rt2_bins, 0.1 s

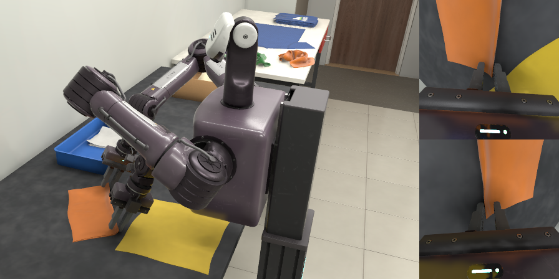R 482 -121 20, 37 26 -89, 73 51 45, 16. L 356 62 21, 37 26 -89, -73 -51 -46, 16. Base. Camera -170 1008 845, 24 -86 -45, -95 -30 6

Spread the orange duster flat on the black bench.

0 125 126 132 128 128 128 210 126 127 132 128 128 128 210 128 128 128
